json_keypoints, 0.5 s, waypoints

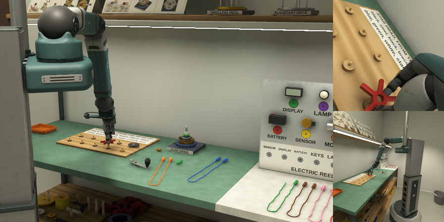R 276 561 872, 1 2 -100, 38 93 2, 10, tips 15 29 124, 15 62 126, 7 45 63. Base. Camera 19 -1325 1462, 26 94 -23, 96 -27 0
{"arm": {"points": [274.9, 558.9, 991.6, 270.6, 547.4, 871.3, 281.8, 574.7, 872.0], "thumb": [15.2, 28.9, 124.3], "index": [15.3, 61.8, 125.6], "middle": [6.7, 45.1, 62.7]}, "base": [0.0, 0.0, 0.000]}

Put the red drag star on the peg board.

{"arm": {"points": [275.9, 559.0, 968.8, 273.4, 552.1, 848.6, 280.8, 570.7, 849.0], "thumb": [15.7, 35.9, 122.3], "index": [15.8, 55.8, 123.5], "middle": [6.6, 45.1, 62.9]}}
